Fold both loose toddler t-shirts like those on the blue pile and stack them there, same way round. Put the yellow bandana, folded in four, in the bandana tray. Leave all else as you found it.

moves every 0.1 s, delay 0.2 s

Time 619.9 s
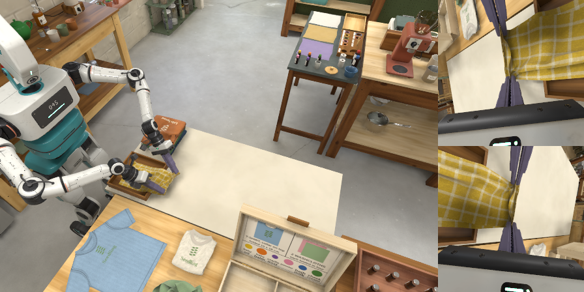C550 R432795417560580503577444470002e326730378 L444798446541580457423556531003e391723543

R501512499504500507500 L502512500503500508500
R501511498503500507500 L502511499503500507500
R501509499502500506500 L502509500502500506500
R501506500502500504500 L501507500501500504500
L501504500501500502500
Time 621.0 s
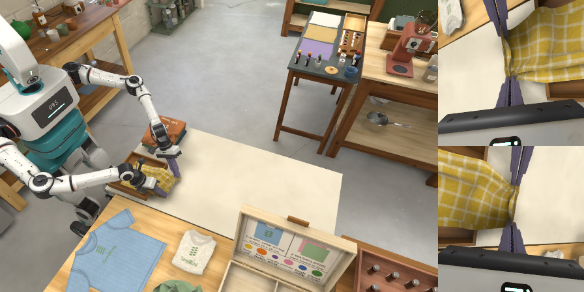C550 R433803416547588509585459466002e332731385 L445806445527588461415540534003e390727534

hold
hold
L500499499
hold
hold
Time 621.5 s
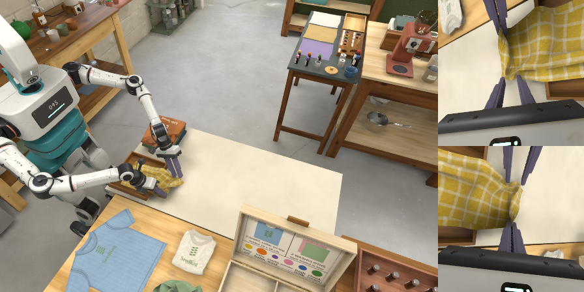C550 R433803416547588509584459466002e332731385 L445806446527588461415540534032e390727534

hold
L504496499
L507491499
L507484499
L505479500500502500500
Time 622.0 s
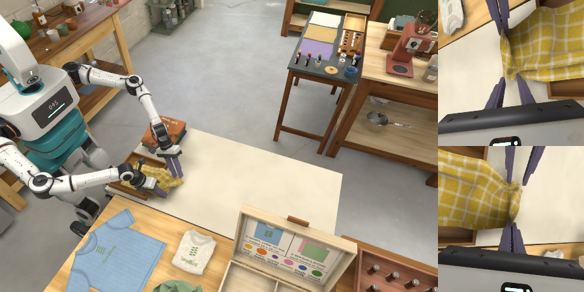C550 R433803416547588509584459466002e332731385 L446804445526588461415540534032e390727534

R500500500502499500500 L499482501502507501500
R500500500505498500500 L494488503504513502500
R500500500506498500500 L487491503504516503500
R500500500505498500500 L482490504504516503500
R500500500505498500500 L479489506504516503500
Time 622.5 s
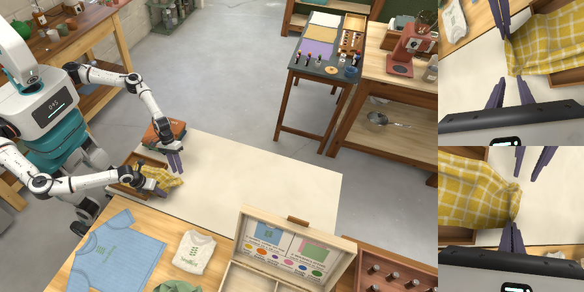C550 R433803416546587514585461465002e331732385 L446796446519590461420537547032e390723533

R500500499505498499500 L477489507505516503500
R500500499505498499500 L475490507505516503500
R500500500505498500500 L473491507504516503500
R500500500506498500500 L473493508504515503500
R500500500505498499500 L473494509504515503500e502492502
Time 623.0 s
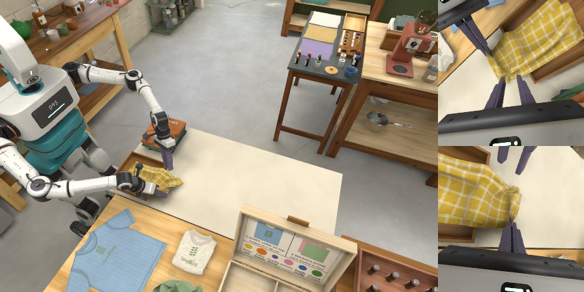C550 R433803416546585524586463465002e329734384 L433790449503594466436529572032e391720535

R500500499504498499500 L475496508505516502500
R500500501503499500500 L477499507505516501500
L479500506505516499500
L480501505504516497500
L480501505504516497500
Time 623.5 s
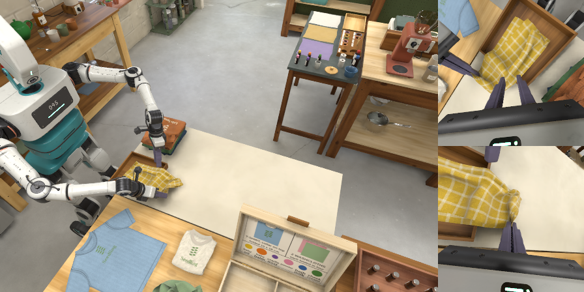C550 R433803416546583532587465465002e329737383 L420788453492596474460520589032e391717537

L480502505505516497500
L480502504505516496500
L479502504504515496500
L479502504504515496500
L478503504504516497500
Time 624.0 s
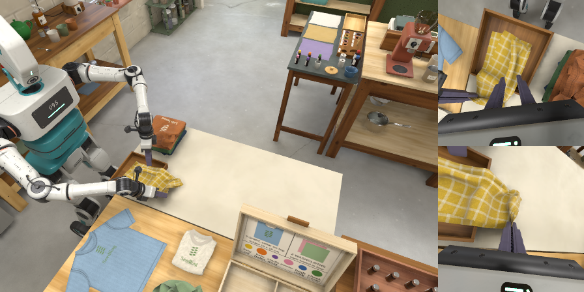C550 R433803416546583532587465465002e329737384 L409789456492599485490514599032e391715537

L477504503505516497500
L477505503505516496500
L477505503504516496500
L478505503504515497500
L482505502504512498500
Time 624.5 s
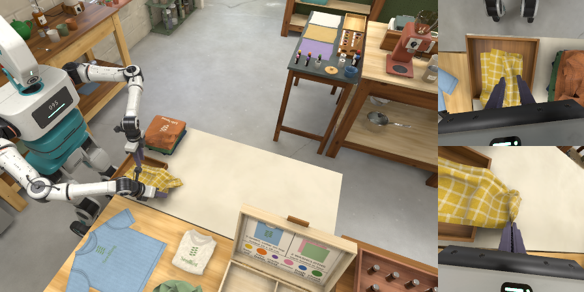C550 R433803416546583532587465465002e329737384 L396791458497600495521505598032e391713535

L487504501503509498500
L493502501501505499500
hold
hold
hold
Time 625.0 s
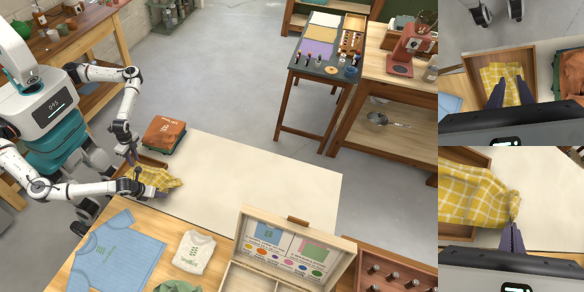C550 R433803416546583532587465465002e329737383 L389793459500600500538500593032e391713532

L499502499500500500532
L498505499
L497508498
L496509497
L496510497
L496510498
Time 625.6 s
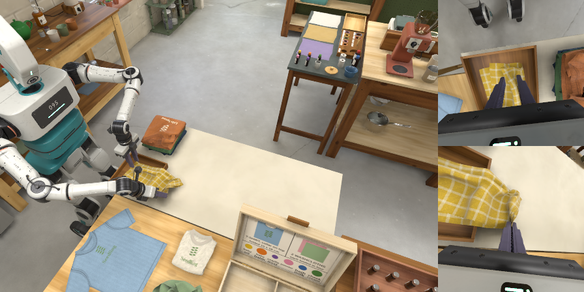C550 R433803416546583532587465465002e329737384 L389795458500600500538500593038e391714532

L497510498
L497510498
L498510498
L498510499
L499511499
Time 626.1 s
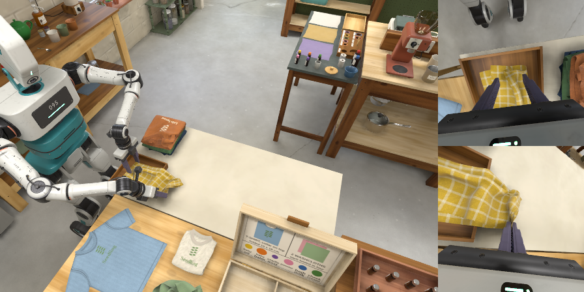C550 R433803416546583532587465465002e329737384 L387800457500600500538500593064e391717530

L500511500
L500511500
L500510500
L500508500
L500506500
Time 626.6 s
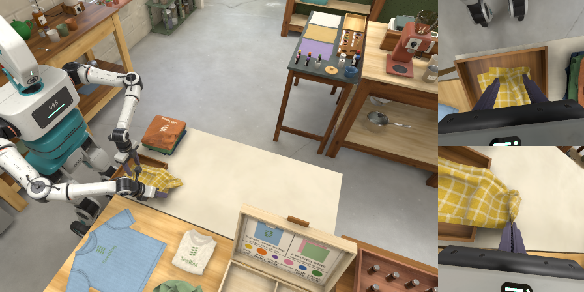C550 R433803416546583532587465465002e329737384 L386805456500600500538500593064e390720529

hold
hold
hold
L500502499500500500526
L499501497
L498501495
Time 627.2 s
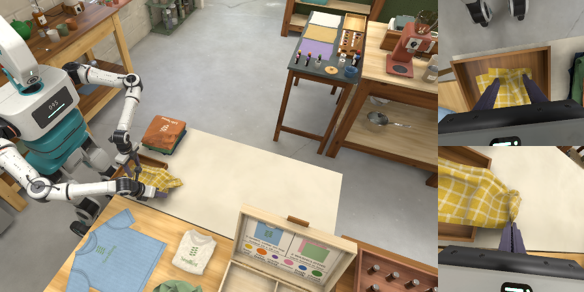C550 R433803416546583532587465465002e329737384 L386808456500600500538500593064e390721529

L498501495
hold
hold
hold
hold
hold
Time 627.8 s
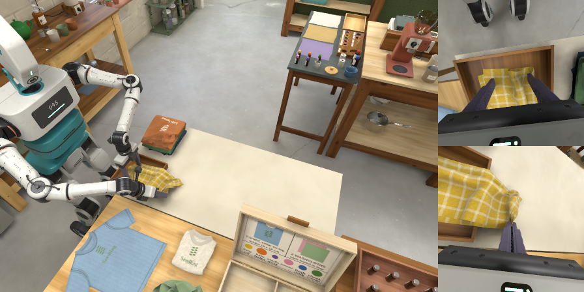C550 R433803416546583532587465465002e329737384 L385808454500600500538500593090e390722527

L499501499500500500532
L499501498
L498501497
L498501497
hold
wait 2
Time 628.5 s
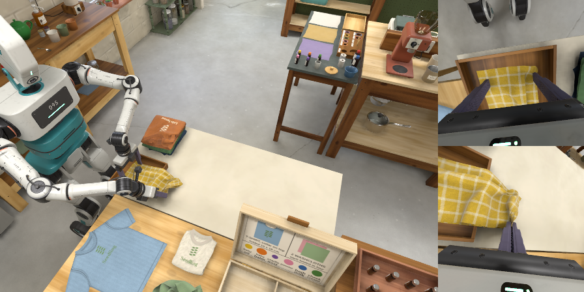C550 R433803416546583532587465465002e329737384 L385808453500600500538500593121e390722526

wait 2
L502494500
L505487499
L506484498
L505485498
L503491498
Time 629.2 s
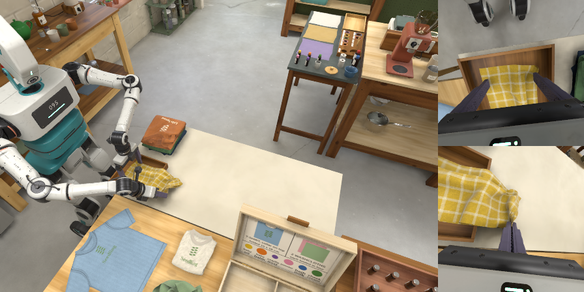C550 R433803416546583532587465465002e329737384 L385807453500600500538500593122e390720526

L501497499
hold
hold
L503500501500500500494
L507499501
L510499501
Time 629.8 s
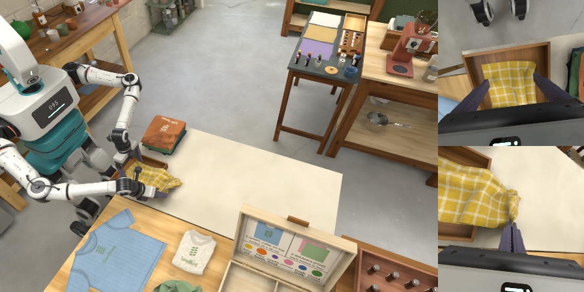C550 R433803416546583532587465465002e329737384 L387802452500600500538500593122e390718526

L512499502
L514499502500499500494
L514499502
L514500501500500500494
L514500501
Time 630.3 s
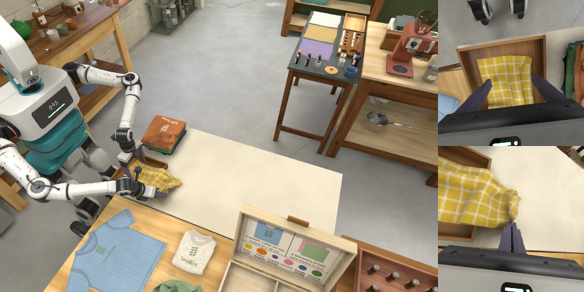C550 R433803416546583532587465465002e329737384 L392801453500600500537500593109e390718527

L514500500500500500494
L513502499
L510506498500500500494
L507511498
L504513498500500499494
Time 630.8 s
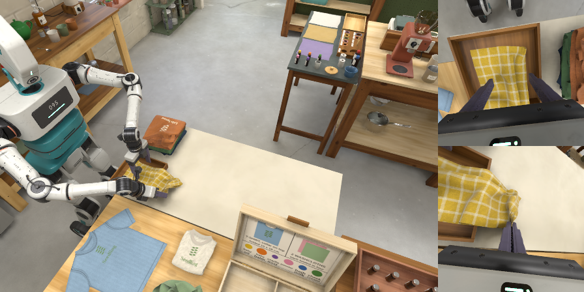C550 R433803416546583532587465465002e329737384 L400801454500600500537500593097e390719526

L503513498
L502511499500500500494
L501508499
L500504500500500500494
hold
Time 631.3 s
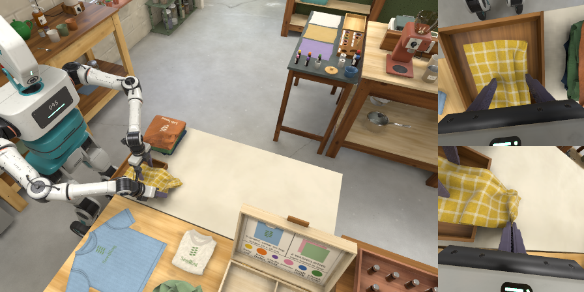C550 R433803416546583532587465465002e329737384 L403807453500600500537500593079e389722524

L500501500500500500494
hold
L500500500500500500494
L500501501500500500497
L501501504500500500505
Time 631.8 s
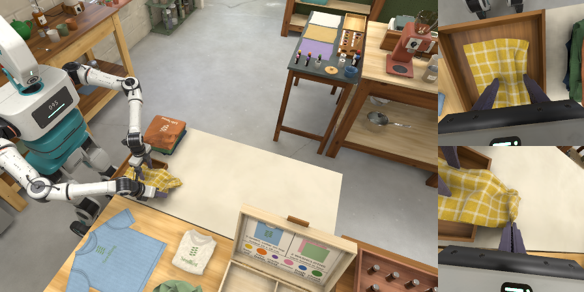C550 R433803416546583532587465465002e329737384 L403808452500600500537500593068e389723524

L502500506
L503501506
L503501505e501496503
hold
hold
